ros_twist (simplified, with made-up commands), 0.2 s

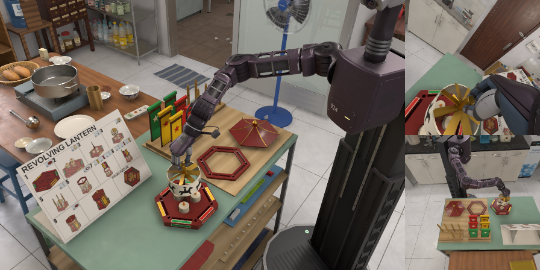R 606 -158 206, 0 0 -100, 97 26 0, 6, tips 15 30 104, 19 54 106, 5 44 104, -9 36 47, -18 35 43. Base. Camera 894 700 1049, -30 -72 -62, -92 39 0

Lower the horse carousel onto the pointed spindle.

twist: {linear: {x: 0.000, y: 0.003, z: -0.018}, angular: {x: 0.18, y: -0.11, z: 0.00}}
gripper: {position: 0.000}
thumb: {thumb_x: -0.008, thumb_y: -0.004, thumb_z: 0.002}
index: {index_x: 0.000, index_y: 0.000, index_z: 0.000}
middle: {middle_x: 0.000, middle_y: 0.000, middle_z: 0.000}
ring: {ring_x: 0.000, ring_y: 0.000, ring_z: 0.000}
little: {little_x: 0.000, little_y: 0.000, little_z: 0.000}
cmd_vel: {linear: {x: 0.000, y: 0.000}, angular: {z: 0.00}}
